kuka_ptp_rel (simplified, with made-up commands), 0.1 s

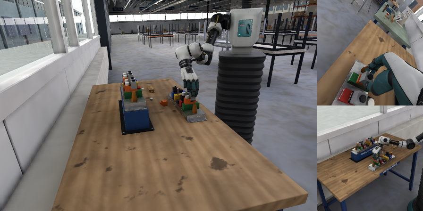R joints 44 12 67 30 -79 -31, 640 -269 997, 1 3 -100, 88 48 2, 21, tips 14 28 124, 23 64 126, 6 64 125, -10 43 56, -22 41 51. Torso joints 448. Base. Camera 1619 -142 1327, -88 -29 -37, -29 96 -4

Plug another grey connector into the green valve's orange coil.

PTP_REL {A1 0.08, A2 -0.06, A3 -0.76, A4 0.01, A5 0.57, A6 -0.33}
GRIP(6.2)
